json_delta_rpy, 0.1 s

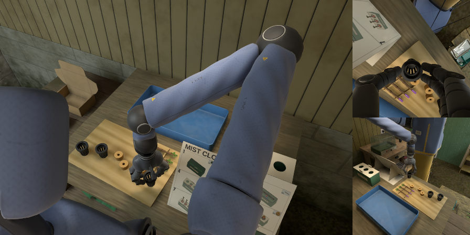R 481 -18 127, 9 5 -100, -46 89 0, 46, tips 0 -35 176, 15 33 178, -15 34 178. Base. Camera -39 -230 1068, 67 13 -74, 18 -98 -1

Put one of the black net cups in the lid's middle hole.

{"arm": {"position": {"x": 13.0, "y": -0.4, "z": 18.7}, "rotation": {"roll": 0.9, "pitch": -1.7, "yaw": -0.9}, "grip": 0.21}}
